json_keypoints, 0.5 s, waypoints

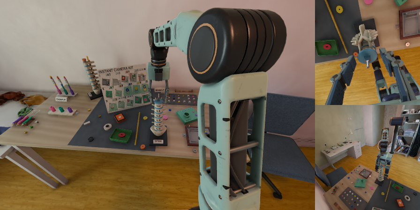R 523 117 322, -1 0 -100, -2 -100 0, 61. Base. Camera 6 133 702, 77 -2 -63, -2 -100 0
{"arm": {"points": [524.5, 117.6, 442.4, 524.2, 157.4, 322.2, 522.5, 76.7, 322.6]}, "base": [0.0, 0.0, 0.000]}

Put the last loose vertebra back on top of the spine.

{"arm": {"points": [526.1, 114.3, 483.7, 526.8, 154.1, 363.5, 523.1, 73.4, 364.0]}}
